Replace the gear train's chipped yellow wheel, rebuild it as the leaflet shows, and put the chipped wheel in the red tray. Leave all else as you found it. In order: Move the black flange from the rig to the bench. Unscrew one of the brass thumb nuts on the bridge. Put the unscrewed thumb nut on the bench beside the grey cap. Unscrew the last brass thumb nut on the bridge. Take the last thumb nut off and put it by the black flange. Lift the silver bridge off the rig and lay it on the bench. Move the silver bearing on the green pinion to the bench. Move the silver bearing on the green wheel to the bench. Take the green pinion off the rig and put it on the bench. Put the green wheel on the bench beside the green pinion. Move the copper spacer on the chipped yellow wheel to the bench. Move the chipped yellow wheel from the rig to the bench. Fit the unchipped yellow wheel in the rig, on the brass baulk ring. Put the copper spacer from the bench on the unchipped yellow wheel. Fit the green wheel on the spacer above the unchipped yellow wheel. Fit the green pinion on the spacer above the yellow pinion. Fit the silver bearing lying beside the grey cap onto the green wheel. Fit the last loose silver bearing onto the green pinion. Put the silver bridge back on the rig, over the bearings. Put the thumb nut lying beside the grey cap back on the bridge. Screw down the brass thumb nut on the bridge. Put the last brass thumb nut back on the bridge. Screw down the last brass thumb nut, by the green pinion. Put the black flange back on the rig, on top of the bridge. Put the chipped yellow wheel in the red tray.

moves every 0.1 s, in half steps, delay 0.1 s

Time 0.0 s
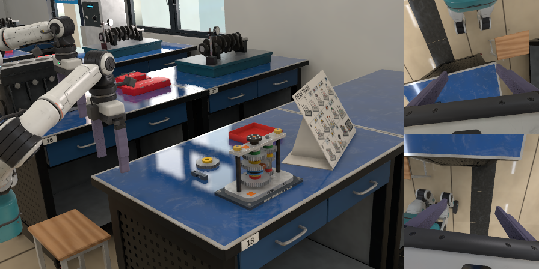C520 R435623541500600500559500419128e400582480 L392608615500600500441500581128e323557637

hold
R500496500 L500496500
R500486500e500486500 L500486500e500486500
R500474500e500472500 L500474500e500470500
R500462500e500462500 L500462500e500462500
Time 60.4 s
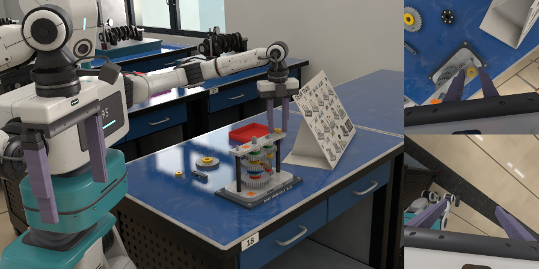C520 R447586419500600500466500406128e377545414 L556639628500600500600500503036e486590647

L500500500500616498500
L500498500500616500500
L500500500500616500500
L500500500500618500500
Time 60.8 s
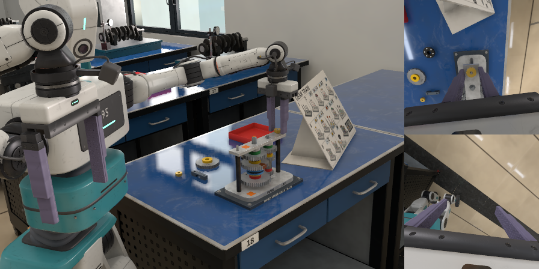C520 R447586420500600500466500406128e377545414 L556639628500600500557500418036e486589648

L500500500500618500500
L500500500500616500500
L500500500500616500500
L500500500500616500500
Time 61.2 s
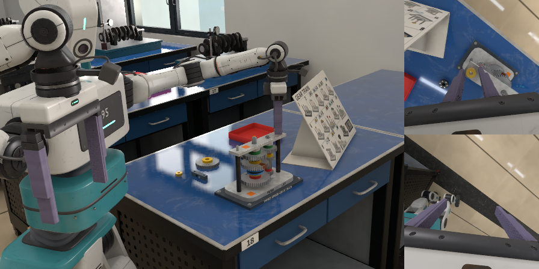C520 R448586419500600500466500406128e377545414 L556639628500600500482500402036e486589648

L500500500500616500500
L500500500500616500500
L500500500500616502500
L500500500500616502500
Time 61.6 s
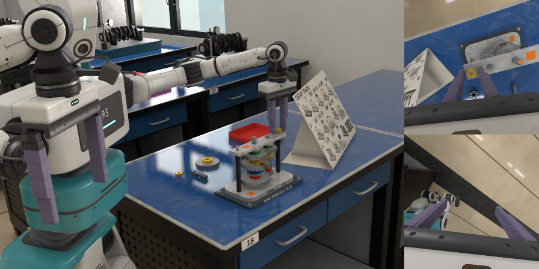C520 R448586419500600500466500406128e377545414 L556639628500600500407500463036e486589648

L500500500500618500500e499494504
L500500500500618500500
L500500500500616500500
L500500500500616500500
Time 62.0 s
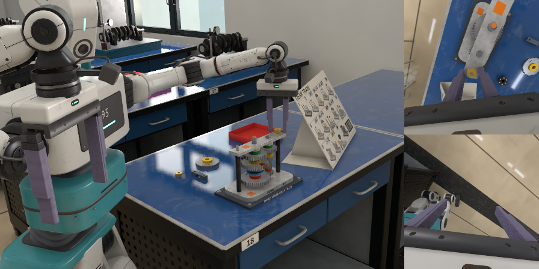C520 R448586419500600500466500406128e377545414 L556639628500600500408500539036e486588648

L500500500500616500500
L500500500500608500477
L500500500500568500500
hold
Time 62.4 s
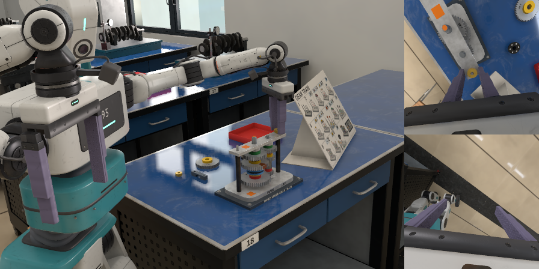C520 R448586419500600500466500406128e377545414 L556639628500600500476500597036e486588648

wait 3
L500500498
hold
hold
L500500498500450500500
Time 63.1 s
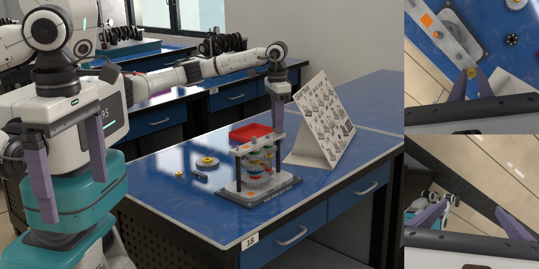C520 R448586420500600500466500406128e377545414 L556639629500600500480500598024e486588648

L500500498500400500500
L500500498500386500500e502496502
L500500498500384500500
L500500498500382500500
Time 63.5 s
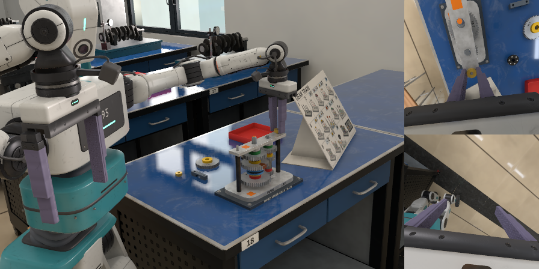C520 R448586420500600500466500406128e377545414 L556639628500600500421500562024e486588648

L500500498500384500500
L500500498500384500500
L500500498500382500500
L500500498500382500500
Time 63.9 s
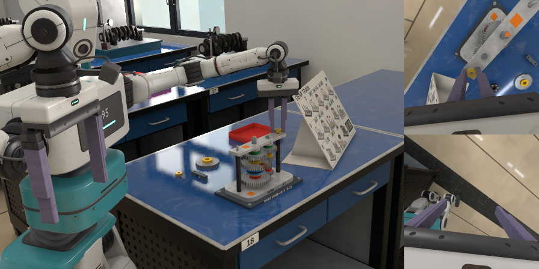C520 R448586420500600500466500406128e377545414 L556639628500600500401500488024e486589648

L500500498500384500500
L500500498500384500500
L498500498500384500500e497496504
L498500498500382500500
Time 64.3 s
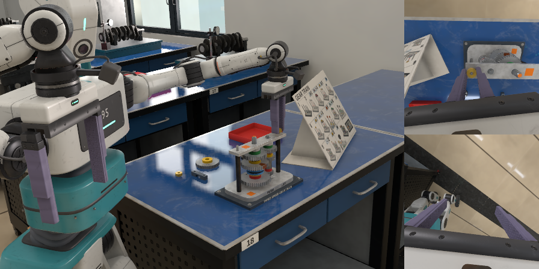C520 R448586420500600500466500406128e377545414 L556639628500600500457500410024e486589648

L498500498500382500500
L498500498500384500500
L498500498500384500500
L498500498500384500500
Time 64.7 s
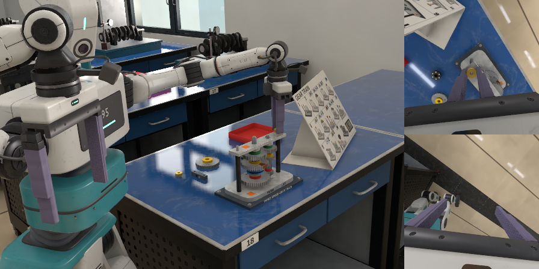C520 R448586420500600500466500406128e377545414 L556639629500600500534500406024e486589648

L498500498500384500500
L499500496500382500500
L499500496500382500500
L499500496500384500500
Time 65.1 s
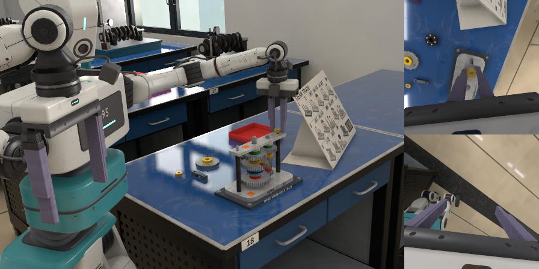C520 R448586420500600500466500406128e377545414 L556639629500600500598500479024e486590648

L501500496500384500500e502494500
L501500496498384500500
L501500496498392500511
L501500496498434500500
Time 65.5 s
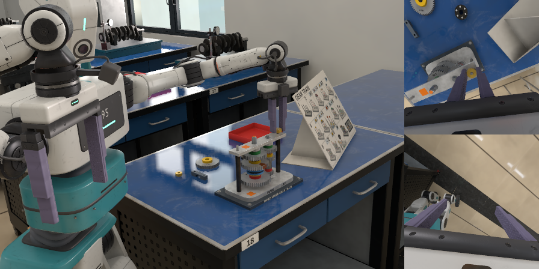C520 R447586420500600500466500406128e377545414 L556639629500600500578500562024e486589648

L501500496498488500500
L501500496500550500500
L501500496500596500500
L500500500500614500500
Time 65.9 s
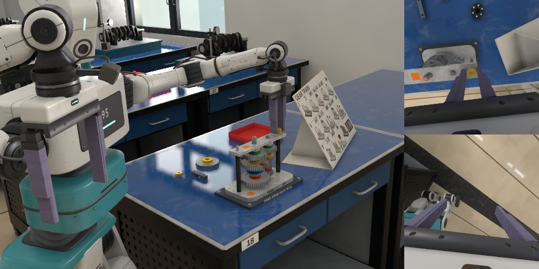C520 R448586419500600500466500406128e377545414 L556639628500600501583500556035e486589647

L500500502498616500500
L500500502500616500500
L500500502500618500500
L500500500500618500500
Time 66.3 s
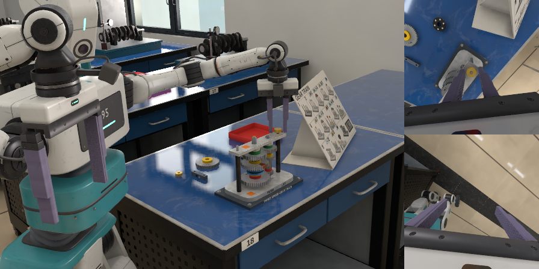C520 R448586420500600500466500406128e377545414 L556639628500600500596500470035e486589648

L500500500500616500500
L500500500500616500500
L500500500500616500500
L500500500500616500500e500494502
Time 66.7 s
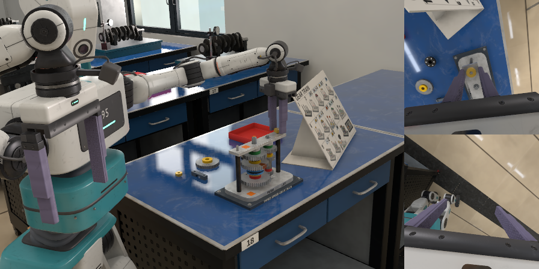C520 R448586419500600500466500406128e377545414 L556638628500600500547500412035e486589648

L500500500500616500500
L500500500500616500500
L500500500500618500500
L500500500500618500500
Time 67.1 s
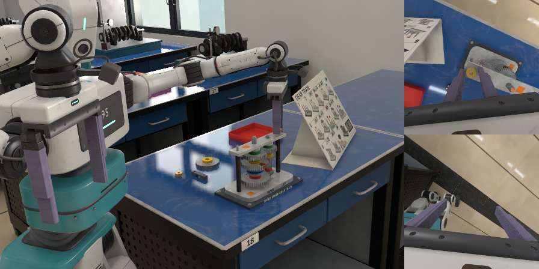C520 R448586419500600500466500406128e377545414 L556639628500600500450500413035e486589648

L500500500500616500500
L500500500500616500500
L500500500500616500500
L500500500500616502500
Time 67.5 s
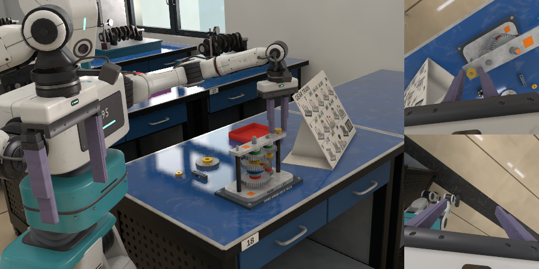C520 R448586419500600500466500406128e377545414 L556639628500600500404500474035e486589648

L500500500500616502500
L500500500500616500500e500492502
L500500500500618500500
L500500500500618500500
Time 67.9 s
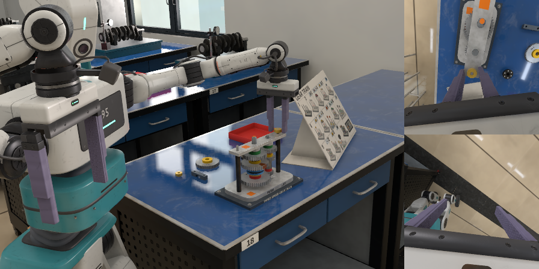C520 R448586419500600500466500406128e377545413 L556638628500600500426500567035e486588648

L500502500500608500478
L500500500500566500500
L500500500500522500500
hold
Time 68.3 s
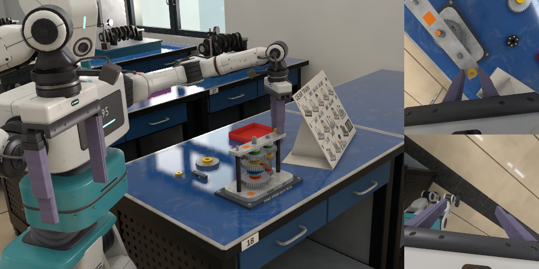C520 R448586419500600500466500406128e377545413 L556639628500600500479500598031e486588648

L500500498500500500500
hold
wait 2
L500500498500450500500
L500500498500400500500
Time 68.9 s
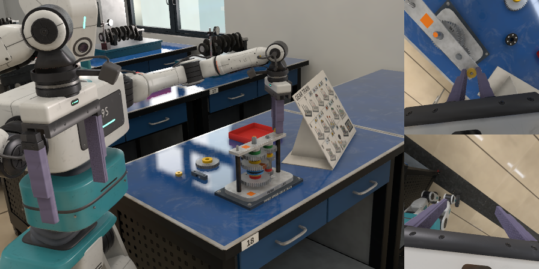C520 R448586420500600500466500406128e377545413 L556639629500600500475500597024e486588648

L500498498500384500500
L500498498500384500500
L500498498500384500500
L500498498500382500500
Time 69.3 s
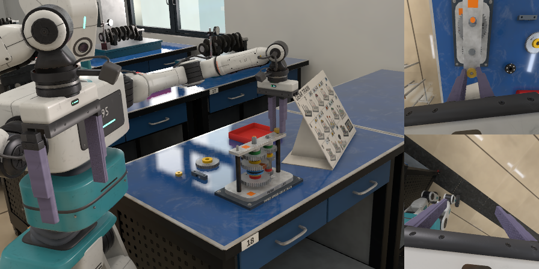C520 R448586420500600500466500406128e377545413 L556639628500600500410500543024e486589648

L500498498500382500500e500496502
L500498498500384500500
L500498498500384500500
L500498498500382500500
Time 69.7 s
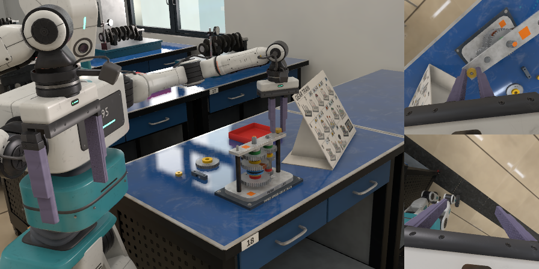C520 R448586420500600500466500406128e377545414 L556639628500600500410500456024e486588648

L500498498500382500500
L498498498500384500500
L498498498500384500500
L498498498500384500500
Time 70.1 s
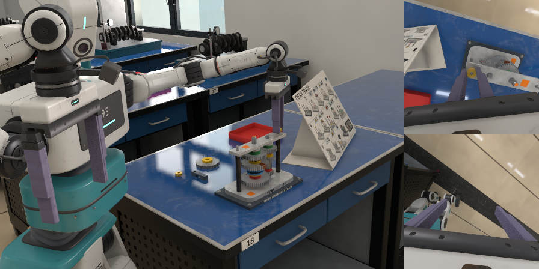C520 R448586420500600500466500406128e377545414 L556638628500600500468500405024e486589648

L498498498500382500500
L498498498500382500500e500496502
L498498498500384500500
L498498498500384500500
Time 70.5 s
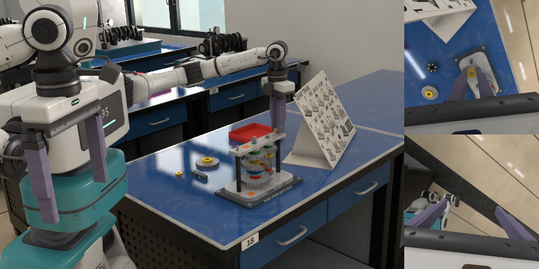C520 R448586420500600500466500406128e377545414 L556638629500600500563500422024e486589648

L499498496500384500500
L499498496500384500500
L499498496500382500500
L501498496500382500500
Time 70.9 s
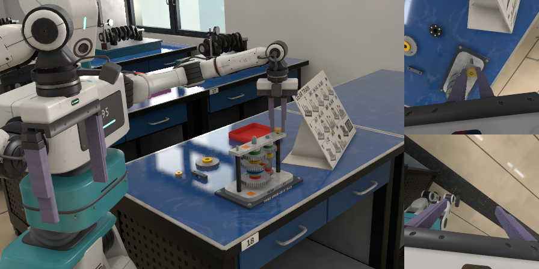C520 R448586420500600500466500406128e377545414 L556638629500600500600500501024e486589648

L501498496500384500500
L501498496498392500511
L501498496498434500500e500496502
L501498496500488500500
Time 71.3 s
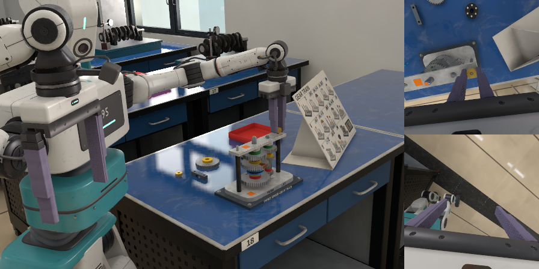C520 R448586420500600500466500406128e377545414 L556638629500600500572500569024e486590647

L501498496500546500500
L501500496498590500500
L500502502500608500500
L499500504500610500500
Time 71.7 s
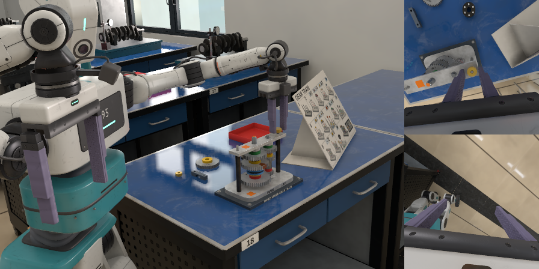C520 R447586419500600500466500406128e377545414 L556638628500600500592500539035e486589647

L500500502500610500500
L500500500500610500500
L500500500500610500500
L500500500500610500500
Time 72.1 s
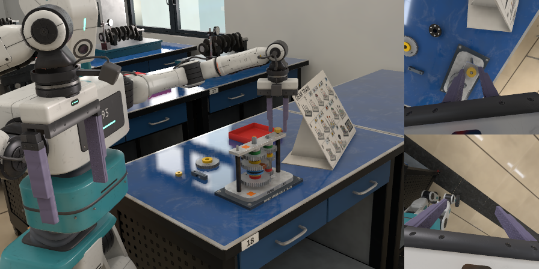C520 R448586419500600500466500406128e377545414 L556638628500600500594500467035e486589647

L500500500500610500500
L500500500500610500500e500494502
L500500500500610500500
L500500500500610500500
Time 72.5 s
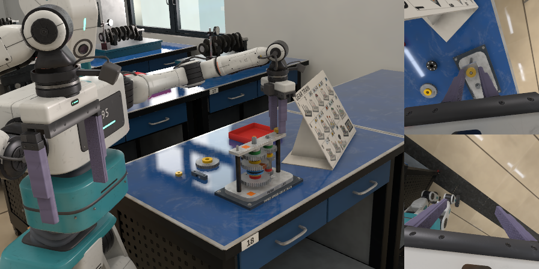C520 R448586419500600500466500406128e377545414 L556638628500600500528500404035e486589647

L500500500500610500500
L500500500498608500500
L500500500498608500500
L500500500500610500500
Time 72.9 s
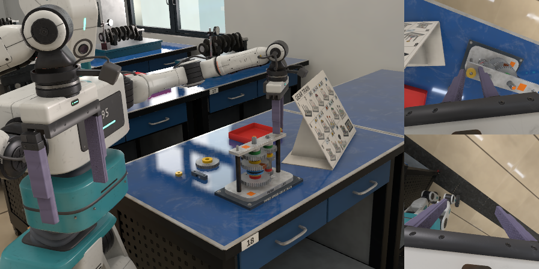C520 R448586419500600500466500406128e377545414 L556638628500600500447500415035e486589648

L500500500500610500500
L500500500500610500500
L500500500500610500500
L500500500500610500500e500494502
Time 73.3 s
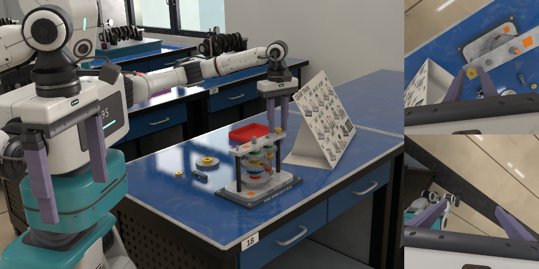C520 R448586419500600500466500406128e377545414 L556638628500600500401500483035e486589648

L500500500500610500500
L500500500500602500478
L500500500500562500500
L500500500500520500500
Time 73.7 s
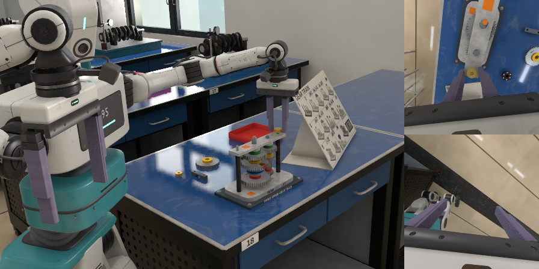C520 R448586419500600500466500406128e377545414 L556638628500600500418500557035e486588648

hold
hold
L502500500500500500500
hold
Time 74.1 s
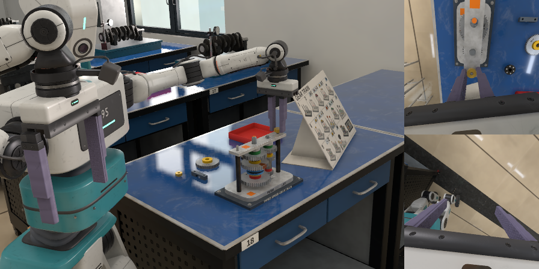C520 R447586419500600500466500406128e377545414 L556638628500600500420500560024e486588648

hold
L502500500500454500500
L502500500500406500500
L502500500500390500500
L500500500500388500500
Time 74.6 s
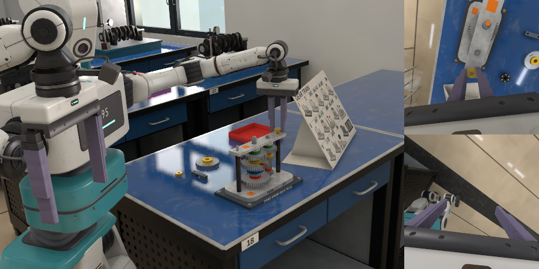C520 R447586419500600500466500406128e377545414 L556638628500600500402500519024e486589648

L500500500500390500500
L500500500500390500500
L500500500500390500500e500496502
L498500500500390500500
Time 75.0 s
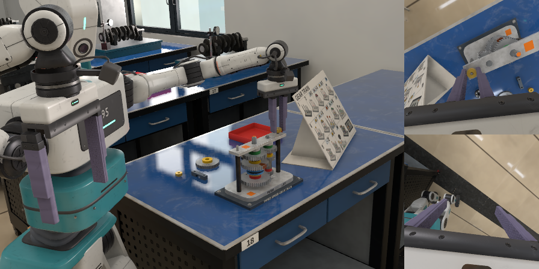C520 R448586419500600500466500406128e377545414 L557638628500600500421500439024e486589648

L498500500500390500500
L498500500500390502500
L498500498500390502500
L498500498500390500500
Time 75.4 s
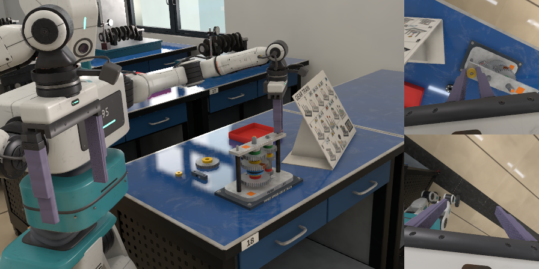C520 R448586420500600500466500406128e377545414 L557638629500600500494500400024e486589648

L496500497500390500500
L496500497500390502500
L496500497500390502500
L499500496500390500500e500496502
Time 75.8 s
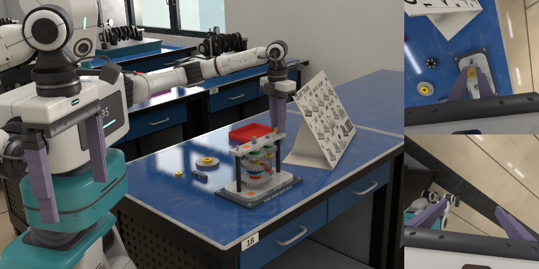C520 R448586420500600500466500406128e377545414 L557638629500600500563500422024e486589648

L499500496500390500500
L499500496498390500500
L499498496498390500500
L499496496498390500500
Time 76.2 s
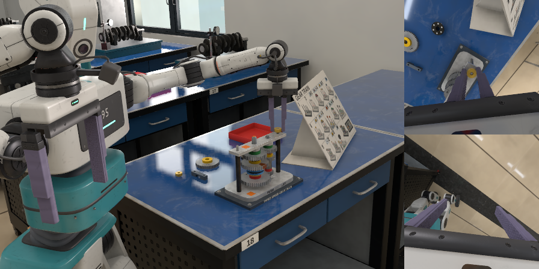C520 R448586420500600500466500406128e377545414 L556638629500600500600500495024e486589648

L501496494498390500500
L501494494500398500500
L501496496500438500500
L501498496498480500500
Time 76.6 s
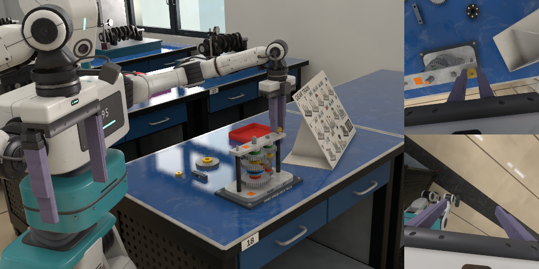C520 R447586420500600500466500406128e377545414 L556637629500600501571500570024e486589647

hold
hold
L501486496
L500470498
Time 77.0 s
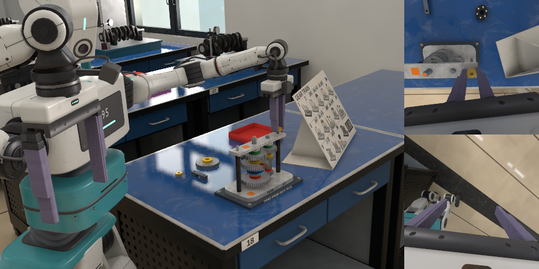C520 R448586420500600500466500406128e377545414 L556637629500600500564500577024e486589647

L499456504
L493452515
L480470541500502500500
L468492567500504500500
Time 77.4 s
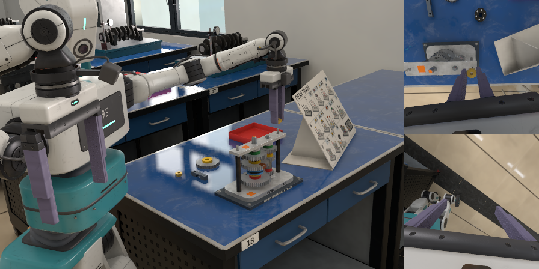C520 R448586419500600500466500406128e377545414 L555628631500600500565500576024e485587648

L463516582500506500500
L460532586
L461546584500504500500
L461554580500506500500
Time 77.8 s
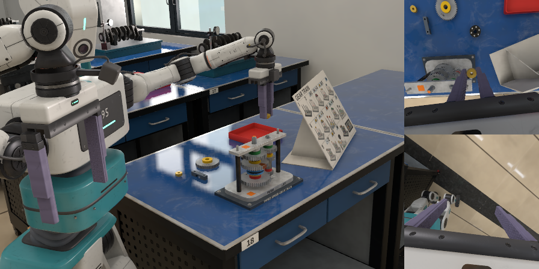C520 R448586420500600500466500406128e377545414 L546633649500600500567500574024e473588657

L464560578500506500500
L464562576500504500500
L464564576500504500500
L464564576502506500500
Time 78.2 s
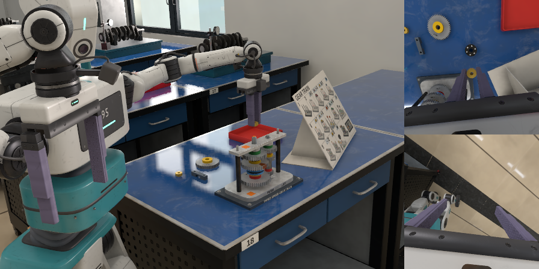C520 R448586419500600500466500406128e377545414 L538646666500600500570501571024e462587663

L464564576
L467566573500504500500
L472576560500504500500
L479584545500504498500
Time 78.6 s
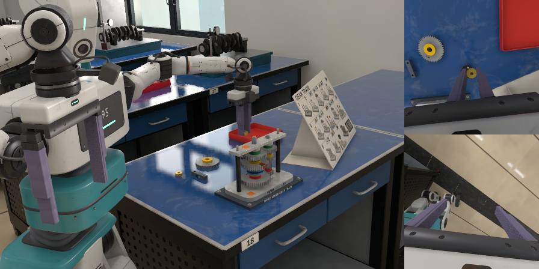C520 R448586419500600500466500406128e377545414 L531659680499600500573501569024e458586664

L489580526
L496570509
L500550500502500500500
L500528498
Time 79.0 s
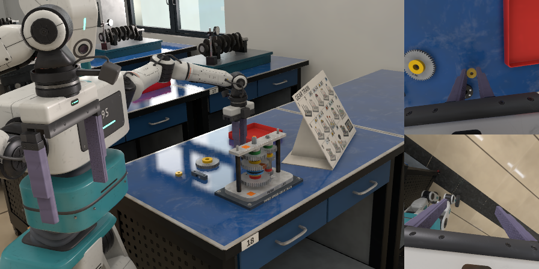C520 R448586420500600500466500406128e377545414 L527678687500600500574500567024e460588663

L500514500
L500508500500500500522
L500504500
hold
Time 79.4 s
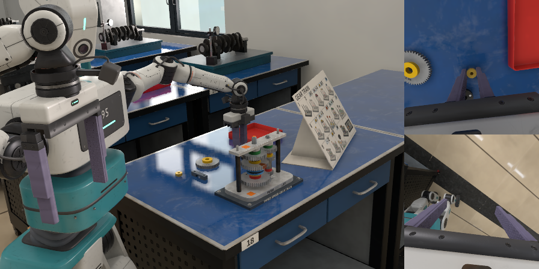C520 R448586419500600500466500406128e377545414 L528681687500600500574500567028e461588663

hold
hold
hold
L500486500
L500470498
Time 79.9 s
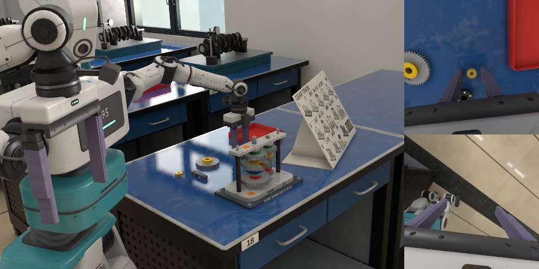C520 R448586419500600500466500406128e377545414 L527681687500600500574500567046e461588663

L501444496500502500500
L502424488500508500520e476490509
L505416466500522500500e476492509
L505420444500534500500e482496509
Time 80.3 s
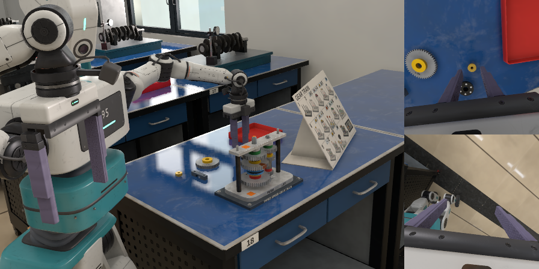C520 R448586420500600500466500406128e378546414 L528668684500600500577500564048e456586665

L509430426500546500500
L511438416500554502500
L510442412500556502500
L510444410498554502500
